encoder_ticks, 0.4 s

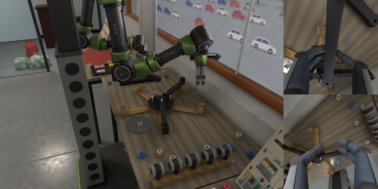R joints 24 -2 122 44 -104 111, 450 -299 292, 11 0 -99, -50 -87 -6, 40, tips 0 -29 145, 12 28 147, -12 28 146. L joints -26 -25 117 -32 -71 -123, 333 158 145, -4 0 -100, 89 46 -4, 21, tips 0 19 144, 12 -19 147, -12 -19 147. Torso joints 727. Base. Camera -82 -1074 740, 25 83 -50, 95 -31 -3
2326,2021,3436,2550,868,3308,40,0,-29,145,12,28,147,-12,28,146,1756,1764,3385,1686,1241,651,21,0,19,144,12,-19,147,-12,-19,147,727,0,0,2048

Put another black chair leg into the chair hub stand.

2326,2021,3437,2551,868,3308,39,0,-28,145,12,28,147,-12,28,146,1609,1767,3351,1678,1247,708,6,0,-13,127,12,12,132,-12,11,132,728,0,0,2048
